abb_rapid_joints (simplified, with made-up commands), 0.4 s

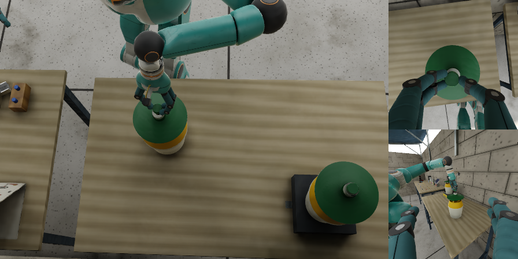R joints 22 51 20 131 122 -62 57, 345 -157 386, 20 98 -7, 98 -19 2, 126, tips 0 -75 146, 12 74 147, -12 74 147. L joints 97 88 -68 117 -85 87 -27, 453 306 288, 25 5 -97, 19 -98 0, 19, tips 0 17 144, 12 -19 146, -12 -18 146. Torso joints 470. Base. Camera 769 611 1318, -27 -17 -95, -41 91 -4
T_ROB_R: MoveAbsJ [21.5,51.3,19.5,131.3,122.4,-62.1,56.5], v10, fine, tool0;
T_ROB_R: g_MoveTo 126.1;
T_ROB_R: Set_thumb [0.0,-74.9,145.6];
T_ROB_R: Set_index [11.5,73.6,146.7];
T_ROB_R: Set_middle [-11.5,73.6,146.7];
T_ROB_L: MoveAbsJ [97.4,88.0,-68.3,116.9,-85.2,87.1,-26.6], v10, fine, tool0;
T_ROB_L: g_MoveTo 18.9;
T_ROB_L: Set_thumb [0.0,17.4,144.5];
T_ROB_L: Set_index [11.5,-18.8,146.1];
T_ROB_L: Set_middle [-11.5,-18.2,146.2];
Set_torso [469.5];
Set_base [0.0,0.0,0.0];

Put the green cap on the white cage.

T_ROB_L: MoveAbsJ [96.0,87.6,-68.8,117.5,-86.6,85.7,-26.0], v40, fine, tool0;
T_ROB_L: g_MoveTo 4.3;
T_ROB_L: Set_thumb [0.0,6.4,140.1];
T_ROB_L: Set_index [11.5,-10.1,143.6];
T_ROB_L: Set_middle [-11.5,-9.2,143.3];
